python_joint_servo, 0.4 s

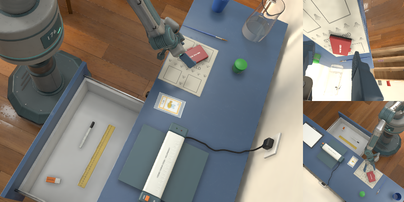R joints -3 52 93 69 34 -109, 690 170 897, 27 54 -79, -82 57 11, 90. Torso joints 238. Camera 733 -576 1996, -5 38 -92, 91 40 12
arm.servo_j([-0.060, 0.908, 1.630, 1.212, 0.597, -1.908])
arm.gripper.move(0.090)
torso.move(0.238)

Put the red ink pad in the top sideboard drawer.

arm.servo_j([-0.083, 0.962, 1.578, 1.227, 0.584, -1.904])
